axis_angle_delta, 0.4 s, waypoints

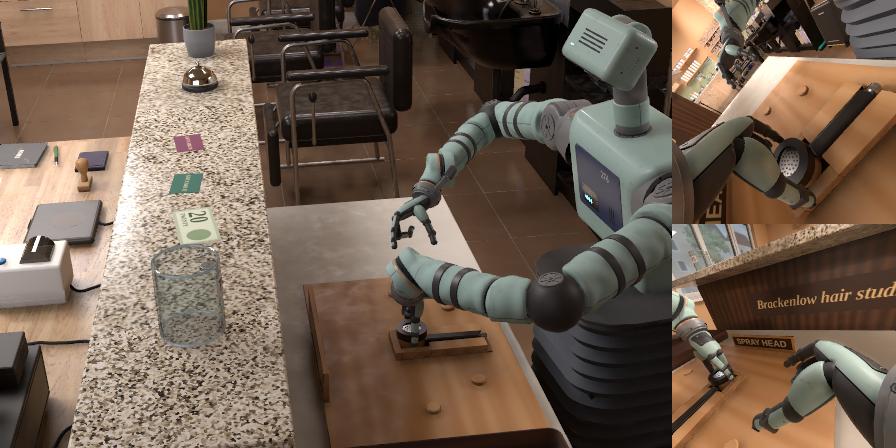R 433 -180 909, 4 82 -57, 100 -5 0, 49, tips 12 -3 104, 13 81 106, 5 36 63. L 498 30 837, 0 2 -100, 17 99 1, 50, tips 13 4 104, 12 -81 105, 6 -37 57. Camera 950 1541 1853, -18 -88 -45, -98 21 -3

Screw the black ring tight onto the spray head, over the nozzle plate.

right position: 0.0 0.0 0.0; gripper: 4.9; thumb: 0.0 0.0 0.0; index: 0.0 -0.1 0.0; middle: 0.0 0.0 0.0
left position: 0.0 0.0 0.0; rotation: 0.00 -0.01 1.00 44.2; gripper: 5.0; thumb: 0.0 -0.1 0.0; index: 0.0 0.0 0.0; middle: 0.0 0.1 0.5
